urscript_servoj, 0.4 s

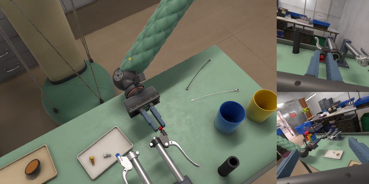R joints -24 27 19 139 -92 45 -35, 520 -294 326, 72 69 -7, 68 -72 -18, 110. L joints 66 38 -114 101 -38 -78 -57, 821 163 117, 100 0 0, 0 -100 0, 15. Torso joints 848. Camera 1054 4 777, -48 22 -85, 51 86 -6
servoj([-0.4195, 0.4629, 0.3242, 2.4280, -1.6078, 0.7879, -0.6169]) # right
rq_move(0) # right
servoj([1.1551, 0.6707, -1.9929, 1.7541, -0.6666, -1.3570, -0.9868]) # left
rq_move(220) # left
set_torso([0.848])

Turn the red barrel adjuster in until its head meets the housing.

servoj([-0.4172, 0.4635, 0.3223, 2.4262, -1.6092, 0.7880, -0.6157]) # right
servoj([1.1338, 0.6660, -1.9913, 1.7241, -0.6852, -1.3481, -0.9678]) # left
